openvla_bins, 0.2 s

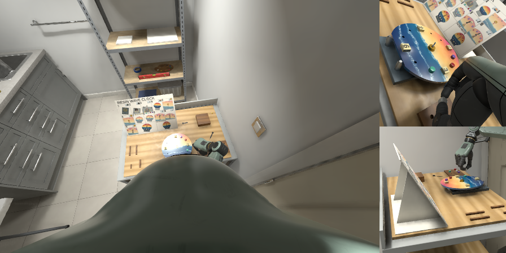R 68 181 943, 1 52 85, -70 -61 38, 2, tips 23 40 128, 24 70 131, 8 54 76, -13 51 67. Base. Camera 968, 0 -53 -85

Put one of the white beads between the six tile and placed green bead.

92 132 123 127 118 113 0 128 128 128 128 128 128 128 128 128 128 128 128 128 128 128
